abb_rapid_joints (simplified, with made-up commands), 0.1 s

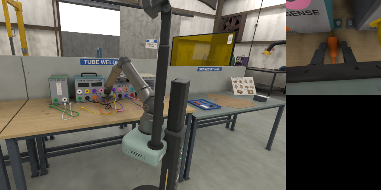R joints 16 45 -6 90 -24 12 38, 684 -274 17, 47 -33 -82, -57 -82 0, 36. Torso joints 519. Base. Camera -348 832 530, 46 -84 -28, -87 -49 5
MoveAbsJ [16.3,45.3,-6.0,90.3,-24.4,11.6,37.9], v10, fine, tool0;
g_MoveTo 36.0;
Set_torso [519.1];
Set_base [0.0,0.0,0.0];

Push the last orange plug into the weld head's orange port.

MoveAbsJ [16.1,45.5,-6.2,90.4,-24.4,11.2,38.0], v30, fine, tool0;
